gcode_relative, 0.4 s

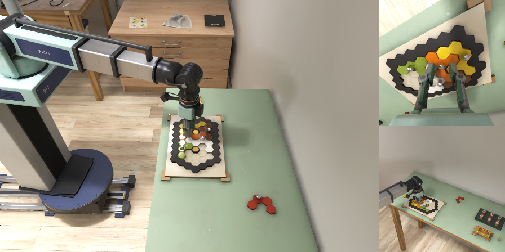R 718 -123 906, 0 0 -100, 24 97 0, 32. Base. Camera 826 -778 1606, -11 69 -72, 99 16 0

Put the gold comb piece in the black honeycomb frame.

G91 G1 X1.5 Y56.3 Z19.1 A0.0 B0.0 C18.8 S31.9
